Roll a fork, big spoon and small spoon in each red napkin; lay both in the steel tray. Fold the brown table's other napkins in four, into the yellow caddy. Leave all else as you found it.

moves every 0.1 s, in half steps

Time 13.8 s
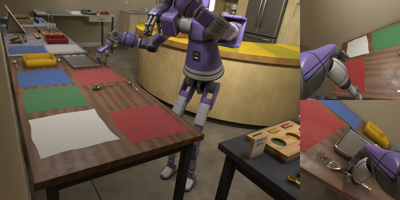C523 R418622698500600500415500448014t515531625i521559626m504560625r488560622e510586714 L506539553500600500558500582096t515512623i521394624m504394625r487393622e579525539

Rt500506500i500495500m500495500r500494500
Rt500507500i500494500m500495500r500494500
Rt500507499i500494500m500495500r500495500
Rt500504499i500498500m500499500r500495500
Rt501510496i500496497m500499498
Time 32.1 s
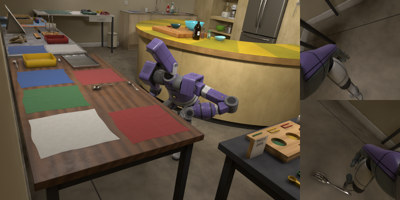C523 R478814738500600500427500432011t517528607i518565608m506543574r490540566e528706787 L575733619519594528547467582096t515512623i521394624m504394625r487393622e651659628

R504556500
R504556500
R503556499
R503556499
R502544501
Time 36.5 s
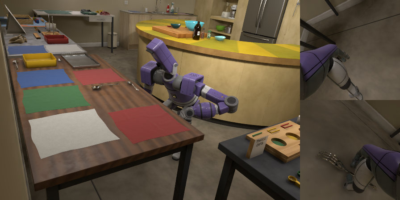C523 R479847739500600500427499432011t517528607i518565608m506543574r490540566e505727751 L575733619519594528547467582096t515512623i521394624m504394625r487393622e651659628

hold
hold
hold
hold
Re494504486
Re491506470 L498502499
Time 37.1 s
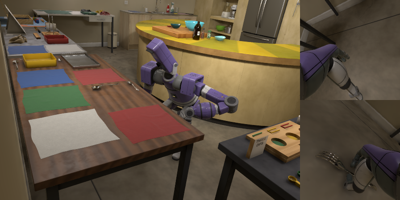C523 R479847739500600500427500432011t517528607i518565608m506543574r490540566e503728745 L575733619519594528547467582096t515512623i521394624m504394625r487393622e651659628

Re491508470 L498504499
R498502499e493506483 L500506500
Re497506494 L502506501
R501502503e500504500 L500504500
Re502502501 L500502500
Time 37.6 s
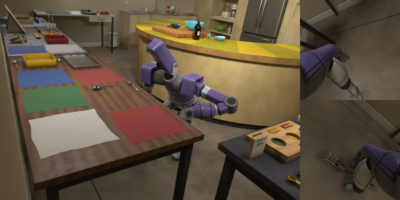C523 R479847738500600500427499432011t517528606i518566607m506543574r490540566e502729741 L575735619519594528547467582096t515512623i521394624m504394625r487393622e651660628

hold
hold
hold
R501500503i499500501
R502500505501498498500
R502502505
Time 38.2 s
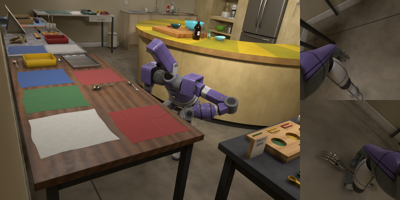C523 R479847739500600500427500431011t517528607i517566608m506543574r490540566e502729740 L575735619519594528547467582096t515512623i521394624m504394625r487393622e651660628

hold
hold
hold
R502500505
hold
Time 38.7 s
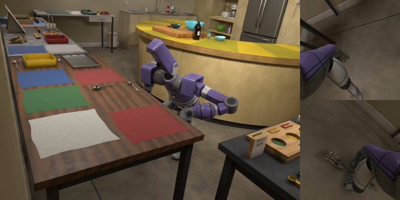C523 R479847739500600500428500431011t517528607i517566608m506543574r490540566e502729741 L575735619519594528547467582096t515512623i521394624m504394625r487393622e651660628

R501500503500500500500
hold
hold
Rt500505500i500495500
R499502502502500501500i501495500
Ri501495500
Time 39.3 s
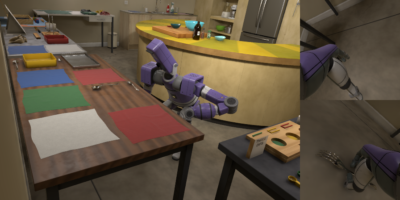C523 R479847739500600500428500431007t517532607i518563608m506543574r490540566e502729742 L575735619519594528547467582096t515512623i521394624m504394625r487393622e651660628

Rt500502500i501495500
R504502502i500495500
Rt500502500i500495500
Rt500503500i500495500
Rt500503500
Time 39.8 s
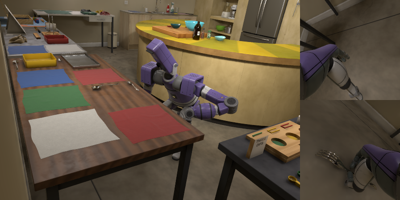C523 R479847739499600500428499431002t517534607i518559608m506543574r490540566e502729742 L575735619519594528547467582096t515512623i521394624m504394625r487393622e651660628

Rt500503500i500495500
Rt500503500
Ri500495500
Rt500502500i501495500
Rt500498500
Rt500500499i500499499
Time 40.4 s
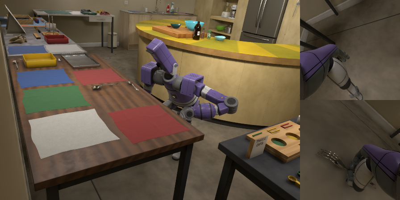C523 R478847739499600500427499431000t517537607i519556608m506543574r490540566e502729742 L575735619519594528547467582096t515512623i521394624m504394625r487393622e651660628

Rt500503498i500497498m500500498r500500498
Rm500500497r500500497
Rm500500497r500500497
Rm500500497r500500497
Rm500500497r500500497
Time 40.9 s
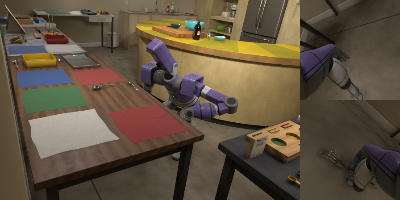C523 R479847739500600500427500431000t517538606i519556607m506543570r490540562e502729742 L575735619519594528547467582096t515512623i521394624m504394625r487393622e651660628

Rm500500497r500500497
Rm500500497r500500497
Rm500500497r500501497
hold
Rm500501498r500501499
hold
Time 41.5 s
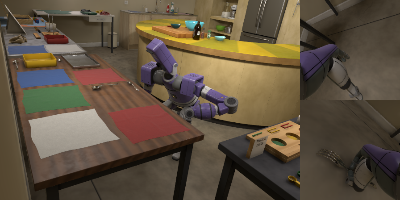C523 R479847739500600500427500431000t517538606i519556607m506544565r490542558e502729742 L575735619519594528547467582096t515512623i521394624m504394625r487393622e651660628

hold
R502500501
R502498501 L500498500
Ri501496499r500501499 L500496500
R500498500 L500496500
hold
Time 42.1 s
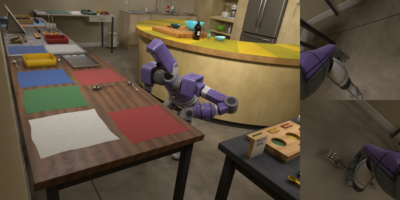C523 R479847740500600500428500431000t517538606i519555608m506544565r490542557e502729741 L575734619519594528547467582096t515512623i521394624m504394625r487393622e651660628

Rt501503499
Ri500496498
hold
R498500499
R497498494497500501500
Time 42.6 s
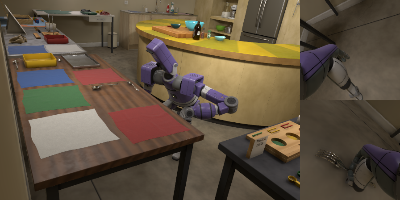C523 R479847740500600500428500431000t517538606i519555608m506544565r490543557e502729741 L575734619519594528547467582096t515512623i521394624m504394625r487393622e651660628

R493494487495500504500
R491492484493498505500
R488490480491498504500
R485488476490498506500
R485486474489498508500
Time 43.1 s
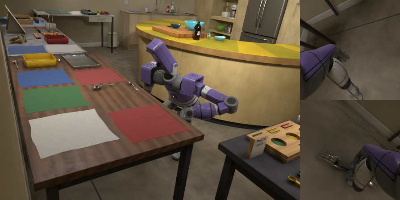C523 R476845735496600494428493431000t518538606i519554608m506544565r490543557e501729740 L575734619519594528547467582096t515512623i521394624m504394625r487393622e651660628

R484484471486498509500
R486484472486498509500
R484482471486498509500
R484482471486498509500
R486480472486498509500t500505498
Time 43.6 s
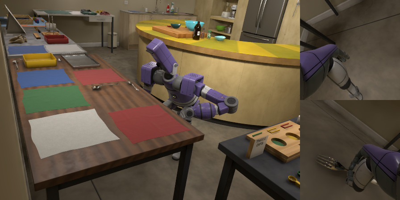C523 R471840726488597481431478431000t518538607i519553607m506544565r490543557e501729740 L575734619519594528547467582096t515512623i521394624m504394625r487393622e651660628

R486480475488498509500
R487480473488498509500
R486480475487498507500
R489482478488498505500
R491486484492498507500
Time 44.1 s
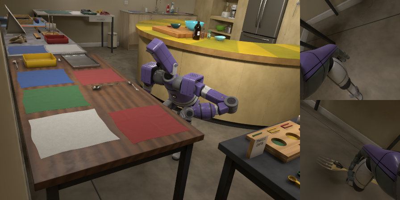C523 R468835720482594470434466433000t517538607i519553607m506544565r490543557e499729737 L575734619519594528547467582096t515512623i521394624m504394625r487393622e651660628

hold
R498498499
R500498500498500499500
hold
hold
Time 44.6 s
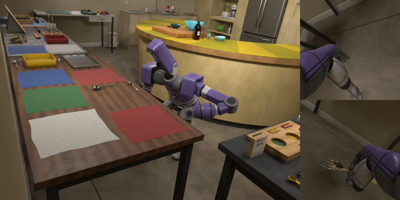C523 R467834718480592467435463433000t517538607i519553607m506544565r490543557e499729738 L575734619519594528547467582096t515512623i521394624m504394625r487393622e651660628

hold
hold
hold
hold
hold
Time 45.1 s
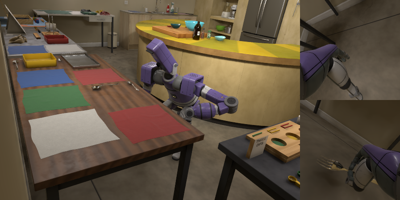C523 R467834718480592467435463433000t517538607i519553607m506544565r490543557e499729738 L575734619519594528547467582096t515512623i521394624m504394625r487393622e651660628

hold
Rt501505497i500498500
hold
hold
hold
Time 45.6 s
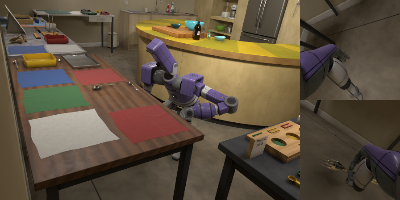C523 R467834718480592467435463433000t517538607i519554608m506544565r490543557e499729738 L575734619519594528547467582096t515512623i521394624m504394625r487393622e651660628

hold
hold
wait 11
R503502499
R507504499t501505496i500498500
R509504500500502500500
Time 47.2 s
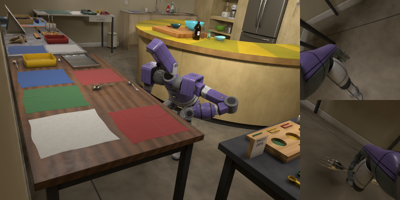C523 R468834718480592468435463433000t517538607i519554608m506544565r490543557e500729740 L575734619519594528547467582096t515512623i521394624m504394625r487393622e651660628

R511504501500504500500e515500522
R513504500500504500500e520498531
R515502501500504500500e525496538
R515498501502504501500e526496544
R514492503502504501500e533492549
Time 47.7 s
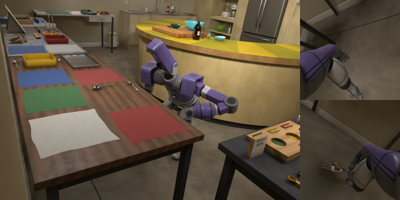C523 R472835718479593469433463436000t517538606i519555609m506544565r490543557e506728748 L575734619519594528547467582096t515512623i521394624m504394625r487393622e651660628

R512486504500504500500e535490553
R505480507499504502500e538488552 L500500500
R502474508499504502500
R498464508
R493456510500502500500
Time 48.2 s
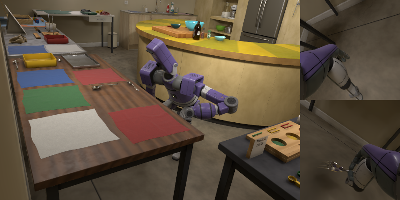C523 R472827720477593470431463438000t517538606i519555609m506544565r490543557e516724763 L575734619519594528547467582096t515512623i521394624m504394625r487393622e651660628

R490450510e537472554
R486442513499502502500
R484434512i501497497
R483430511499498502500
R484428509
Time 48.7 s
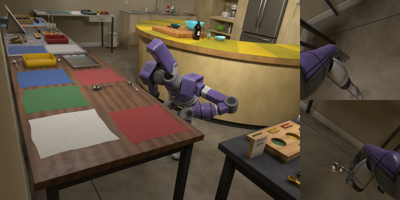C523 R468811724477593471431463438000t517538606i519555608m506544565r490543557e524714778 L575734619519594528547467582096t515512623i521394624m504394625r487393622e651660628

R483426507499496502500
R486430504
R488432505500496500500
R491436504500496500500
R493446501499496502500
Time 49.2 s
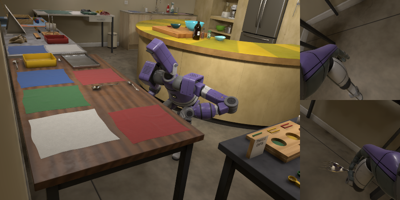C523 R465792725477593470433463435000t517538606i519555608m506544565r490543557e526703790 L575734619519594528547467582096t515512623i521394624m504394625r487393622e651660628

R494454499499496502500
R496466500
R497476501500498500500
R498488499
R500496500
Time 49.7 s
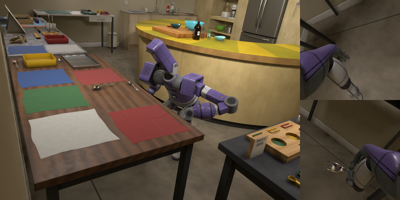C523 R464785725478593470435463434000t517538606i519555608m506544565r490543557e526698794 L575734619519594528547467582096t515512623i521394624m504394625r487393622e651660628

hold
hold
R496494503495502504500
R492488507493502510500t502504498
R487480511491504513500
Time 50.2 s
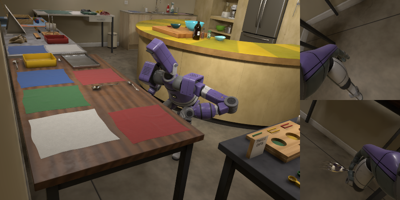C523 R463783726473590467436457436000t517538606i519555608m506544565r490543557e527698794 L575734619519594528547467582096t515512623i521394624m504394625r487393622e651660628

R484474512487504516500e519500494
R482470513486504517500e519500494
R482468513486504517500e515498497
R482466513487506516500e513498498
R482464513489506517500
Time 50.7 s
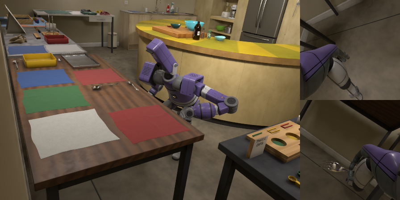C523 R457774729458580458441441445000t518538606i519555608m506544565r490543557e531698793 L575734619519594528547467582096t515512623i521394624m504394625r487393622e651660628

R483464511488504518500
R480462512486504517500
R480460512486506517500
R480460512486506517500
R480458512486504517500
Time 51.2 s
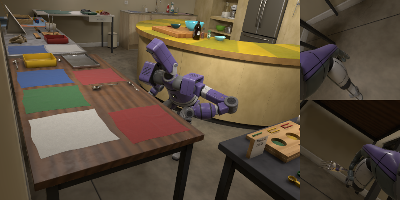C523 R452763732444567451450425456000t518538606i519555608m506544565r490543557e534698792 L575734619519594528547467582096t515512623i521394624m504394625r487393622e651660628

R478456511487502516500
R478450511487502516500
R478448511486502517500
R478448511486502517500
R477446508485502515500e484490512
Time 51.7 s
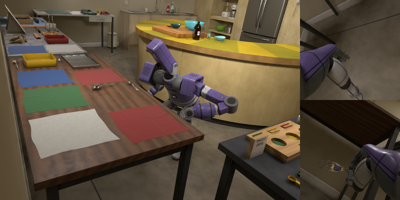C523 R445749734434551444462414467000t518538606i519555607m506544565r490543557e534697793 L575734619519594528547467582096t515512623i521394624m504394625r487393622e651660628

R476442510485502515500e483486516
R476442510487502516500
R482454508491502513500
R488470505493502510500t500503499i500497499
R495484502
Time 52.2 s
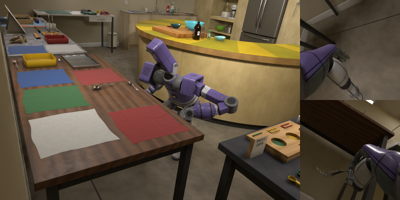C523 R440736736428538441471407476000t518539606i519554607m506544565r490543557e531695795 L575734619519594528547467582096t515512623i521394624m504394625r487393622e651660628

hold
hold
hold
R500500500 L500498500
R500496500 L500494500
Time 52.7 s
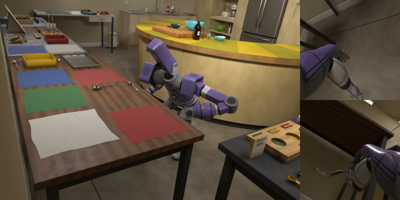C523 R440736736428537441471407476000t518539606i519554608m506544565r490543557e532695795 L575734619519594528547467582096t515512623i521394624m504394625r487393622e651660628

R500488500e501492503 L500490500e500494500
R500482500e503486504 L500482500e501490503
R500476500e504480502 L500476500e501484503
R500468500e505476503 L500468500e503478504
R500460500e506470506 L500460500e502474505
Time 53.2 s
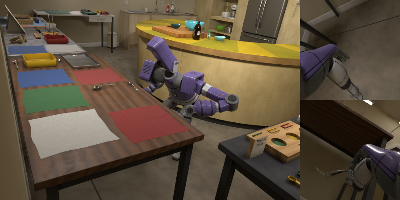C523 R440729736428537441471407476000t518539606i519554608m506544565r490543557e532691796 L575727619519594528547467582096t515512623i521394624m504394625r487393622e652656629

R500454500e505466507 L502456501e503470506
R500448500e507462508 L500448500e503468506
R500450500e505464507 L500450500e503470506
R500458500e504468505 L500456500e502476508
R500462500499500502500e503470504 L500462500e502480508
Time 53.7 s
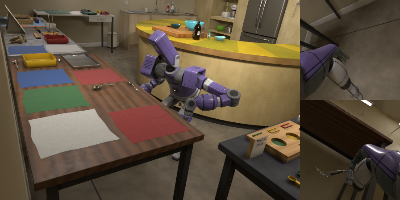C523 R440716736428537441471407476000t518539606i519554608m506544565r490543557e534681798 L575714619519594528547467582096t515512623i521394624m504394625r487393622e653648630

R500460500e503468504 L500460500e501478510
R500454500e502464505 L500454500e503474511
R500456500e502464505 L500456500497500501500e503476511
R500458500e502464505 L501460498e501476510
R500460500e503466504 L500460500500500500500e500478509
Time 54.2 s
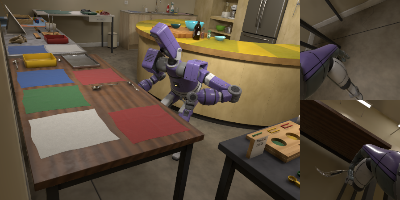C523 R440705736428537441472407477000t518539606i519554608m506544565r490543557e535672799 L575703618519595527547468582096t515512623i521394624m504394625r487393622e653641633

R500460500e503466504 L500460500e500476509
R500460500e501466503 L500460500e500476509
R500464500e501466503 L500462500e500476509
R500458500e500464504 L500458500e500472509
R500458500e502464505 L500458500e500472509
